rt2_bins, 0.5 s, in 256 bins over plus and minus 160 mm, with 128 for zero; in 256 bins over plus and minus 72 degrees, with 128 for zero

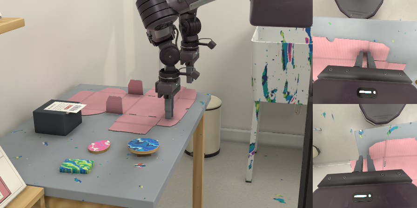R 389 -193 59, 0 -4 -100, -2 100 -4, 12. L 385 83 15, 0 3 -100, -2 100 3, 12. Base. Camera -65 1453 576, 32 -88 -34, -94 -33 -2

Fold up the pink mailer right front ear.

0 128 133 101 128 128 128 228 128 128 128 128 128 128 228 128 128 128
